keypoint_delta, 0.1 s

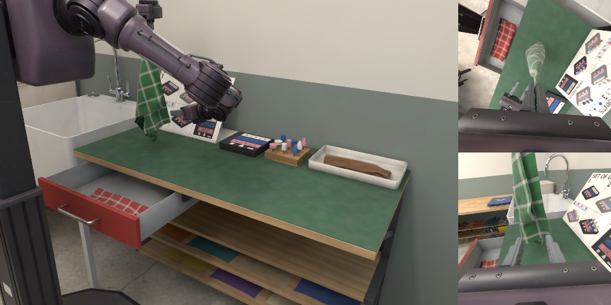R -176 385 1318, -76 24 60, 62 0 78, 40. L -281 142 1390, 0 100 0, 20 0 98, 2. Base. Camera 1404, 1 38 92, 100 -2 0

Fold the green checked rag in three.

R500500500 L500500500499500496501500504
